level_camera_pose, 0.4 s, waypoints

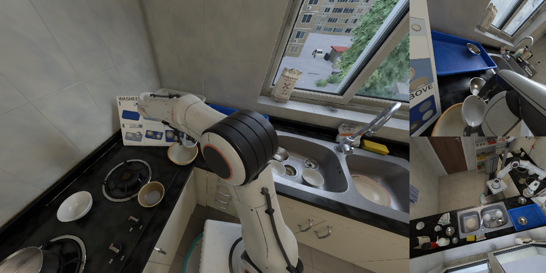R -80 539 506, 1 100 1, 97 -1 26, 50, tips 21 17 176, 22 112 178, 9 64 89, -14 60 80, -31 59 73. Base. Camera 1480, 0 71 70, 100 0 0
R480635377501600501597499526050t500500500i500500500m500500500r500500500l500500500 B500500500

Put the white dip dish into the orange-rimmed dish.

R469635370500600500597500525035t500510499i501489499l501500500
